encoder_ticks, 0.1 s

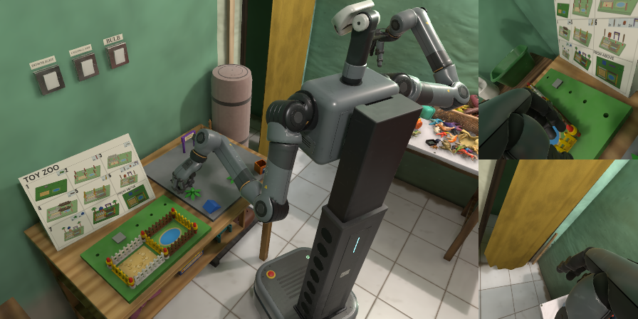R joints -28 68 66 122 -105 98 -156, 359 -451 485, 0 -1 -100, 92 -39 0, 96, tips 17 -13 122, 29 106 123, 6 107 125, -18 107 121. L joints -26 19 7 126 -13 -102 89, 293 487 156, 1 -3 -100, 14 -99 3, 28, tips 16 -24 124, 26 -70 125, 6 -69 125, -13 -40 67. Torso joints 753. Base. Camera -659 782 1107, 67 -38 -64, -47 -88 3
1725,2826,2800,3435,854,3160,271,96,17,-13,122,29,106,123,6,107,125,-18,107,121,1747,2263,2133,3478,1895,888,3056,28,16,-24,124,26,-70,125,6,-69,125,-13,-40,67,753,0,0,2048

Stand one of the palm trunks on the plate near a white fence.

1725,2826,2801,3436,855,3161,271,96,17,-13,122,29,106,124,6,107,125,-18,107,121,1806,2285,2070,3452,1882,891,3038,28,17,-24,124,26,-70,125,6,-69,125,-13,-40,67,753,0,0,2048
